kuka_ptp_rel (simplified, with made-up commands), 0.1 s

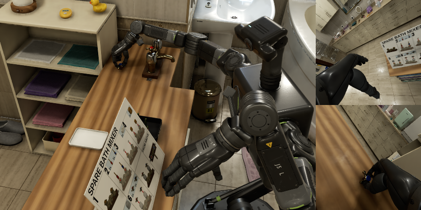R joints 60 72 -38 45 97 -65 -46, 495 -683 823, 0 0 -100, 99 13 0, 6, tips 15 31 124, 16 61 125, 6 44 70, -10 40 62, -21 40 56. L joints 129 66 -60 93 89 -115 27, 407 392 1214, 0 0 -100, -100 0 0, 96, tips 15 12 123, 21 -106 124, 4 -106 125, -13 -107 122, -28 -104 102. Torso joints 196. Base. Camera 579 870 1838, -14 -76 -64, -99 16 2

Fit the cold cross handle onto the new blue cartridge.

R: PTP_REL {A1 -1.57, A2 2.63, A3 0.23, A4 3.69, A5 0.18, A6 0.93, A7 4.42}
R: GRIP(0.0)
R: SET_thumb({thumb_x -0.1, thumb_y -3.0, thumb_z 1.0})
R: SET_index({index_x -0.9, index_y 2.9, index_z 1.0})
R: SET_middle({middle_x 0.1, middle_y 0.1, middle_z -1.7})
R: SET_ring({ring_x 0.1, ring_y 0.0, ring_z -1.7})
R: SET_little({little_x -0.5, little_y -0.1, little_z -1.6})
